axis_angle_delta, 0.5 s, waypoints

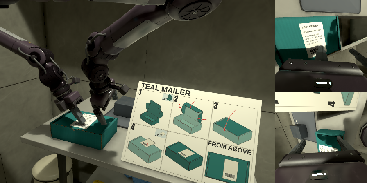R 486 -220 155, 53 0 -85, -85 0 -53, 110. L 472 -105 89, 17 -47 -87, -27 -87 42, 0. Base. Camera -106 -489 454, 91 25 -32, 29 -96 7

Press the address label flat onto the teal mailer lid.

right position: 0.1 -0.1 -0.1; rotation: 0.87 -0.44 -0.21 0.1
left position: 0.2 0.4 2.5; rotation: 0.23 0.80 -0.56 0.1; gripper: 4.0
base: 0.0 0.0 0.0
